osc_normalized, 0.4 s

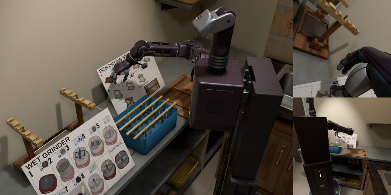R 472 -328 237, 16 -6 -98, 87 49 11, 32, tips 13 17 104, 20 62 106, 6 62 105, -9 33 56, -18 33 50. Base. Camera 168 907 1079, 11 -79 -60, -99 -14 1

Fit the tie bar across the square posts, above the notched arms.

[-0.327, -0.424, -0.191, 0.204, -0.006, -0.360, 0.23, 0.000, 0.000, 0.000, 0.000, 0.000, 0.000, 0.000, 0.000, 0.000, 0.000, 0.000, 0.000, 0.000, 0.000, 0.000, 0.000, 0.000, 0.000]
